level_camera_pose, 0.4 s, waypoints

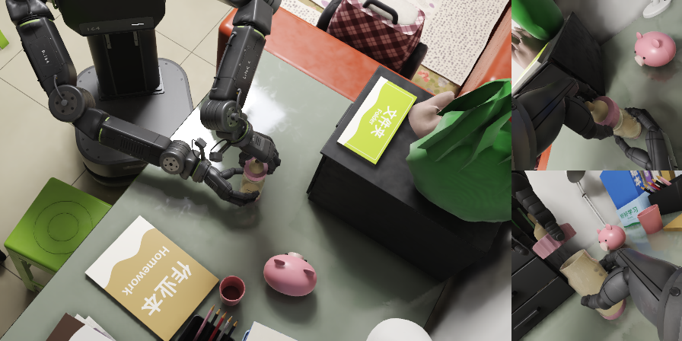R 116 1305 584, 95 21 23, 24 -1 -97, 49, tips 13 9 105, 18 71 105, 4 71 105, -10 71 102, -23 66 92. L 119 1209 584, 0 100 0, -98 0 20, 49, tips 13 -7 105, 18 -70 105, 3 -68 105, -10 -61 102, -23 -63 92. Camera 1370, 9 90 43, 100 -10 0
R529826396595521523524499403049t500500500i500500500m500500500r500500500l500500500 L530802396500600500402500520049t500500500i500500500m500500500r500500500l500500500

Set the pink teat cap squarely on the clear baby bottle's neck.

R529826396595521523524499403034t500535490i500480497m501488498r501495499l500499500 L530805396500600500402500520034t502465492i499521496m501514497
